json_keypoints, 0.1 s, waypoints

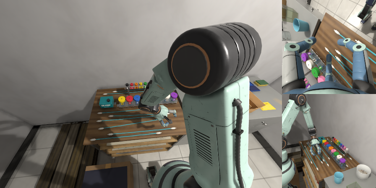R 322 -10 952, -1 -62 -78, 0 78 -62, 61, tips 0 -46 147, 30 17 147, -30 17 147. Base. Head -6 50. Camera 47 202 1552, 64 -7 -77, -11 -99 0
{"arm": {"points": [323.2, 64.8, 1046.6, 321.6, -41.2, 977.4, 322.0, 22.1, 927.4], "thumb": [0.0, -46.2, 146.8], "index": [29.8, 17.1, 147.0], "middle": [-29.8, 17.1, 147.0]}, "base": [0.0, 0.0, 0.000], "head": [-0.105, 0.872]}

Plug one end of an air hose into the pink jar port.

{"arm": {"points": [310.5, 66.8, 987.0, 309.6, -37.1, 920.2, 310.2, 5.3, 879.8], "thumb": [0.0, -34.0, 146.8], "index": [19.3, 11.2, 147.0], "middle": [-19.3, 11.1, 147.0]}, "base": [0.1, -0.3, 0.000], "head": [-0.117, 0.871]}
